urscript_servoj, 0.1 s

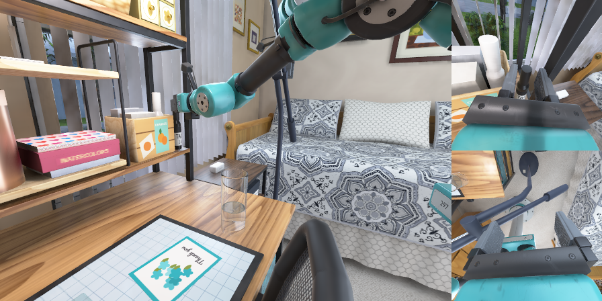R joints -13 24 91 -21 71 21, 610 -256 266, 0 0 -100, 0 -100 0, 94. L joints -20 65 63 -11 -23 -10, 928 -77 157, 88 -47 -11, -47 -88 -1, 34. Camera 532 526 189, 34 -90 -26, -93 -36 2
servoj([-0.2231, 0.4158, 1.5862, -0.3617, 1.2412, 0.3588]) # right
rq_move(0) # right
servoj([-0.3552, 1.1376, 1.0968, -0.1860, -0.3981, -0.1818]) # left
rq_move(164) # left

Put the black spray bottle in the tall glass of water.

servoj([-0.3591, 1.2021, 0.9618, -0.2082, -0.3292, -0.1545]) # left
